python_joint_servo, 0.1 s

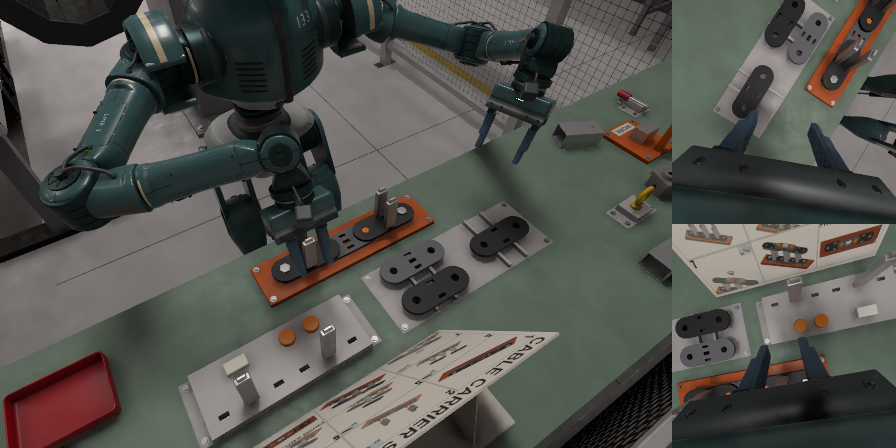R joints 82 40 -78 113 -115 91 70, 493 -135 158, 40 0 -92, 0 -100 -1, 40. L joints 52 59 -29 100 -90 102 -38, 467 315 188, 13 -36 -92, -94 -34 0, 70. Torso joints 407. Base. Camera 861 -312 746, -55 33 -77, 52 85 -1
right.servo_j([1.432, 0.692, -1.353, 1.966, -2.012, 1.590, 1.223])
right.gripper.move(0.040)
left.servo_j([0.900, 1.029, -0.501, 1.738, -1.575, 1.773, -0.665])
left.gripper.move(0.070)
torso.move(0.407)
base.move(0.000, 0.000, 0.000)

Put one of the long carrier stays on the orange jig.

right.servo_j([1.438, 0.671, -1.346, 1.785, -2.013, 1.529, 1.074])
left.servo_j([0.900, 1.029, -0.501, 1.737, -1.575, 1.773, -0.666])
